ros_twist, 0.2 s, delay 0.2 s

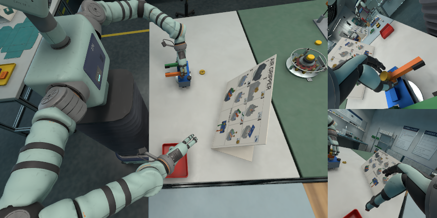R 387 -307 1086, 14 50 -85, 88 32 34, 81, tips 13 -10 103, 18 89 104, 3 90 105. L 421 130 985, 0 0 -100, -21 98 0, 38, tips 16 -14 104, 18 -65 105, 3 -65 105. Base. Camera 386 -480 1714, -9 46 -88, 99 -3 -12

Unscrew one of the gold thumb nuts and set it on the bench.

right_twist: {linear: {x: 0.000, y: 0.000, z: 0.000}, angular: {x: 0.00, y: 0.00, z: 0.00}}
right_gripper: {position: 0.081}
right_thumb: {thumb_x: 0.000, thumb_y: 0.000, thumb_z: 0.000}
right_index: {index_x: 0.000, index_y: 0.000, index_z: 0.000}
right_middle: {middle_x: 0.000, middle_y: 0.000, middle_z: 0.000}
left_twist: {linear: {x: 0.011, y: -0.040, z: 0.010}, angular: {x: 0.00, y: 0.00, z: 0.00}}
left_gripper: {position: 0.040}
left_thumb: {thumb_x: 0.000, thumb_y: 0.000, thumb_z: 0.000}
left_index: {index_x: 0.000, index_y: 0.000, index_z: 0.000}
left_middle: {middle_x: 0.000, middle_y: 0.000, middle_z: 0.000}
cmd_vel: {linear: {x: 0.000, y: 0.000}, angular: {z: 0.00}}
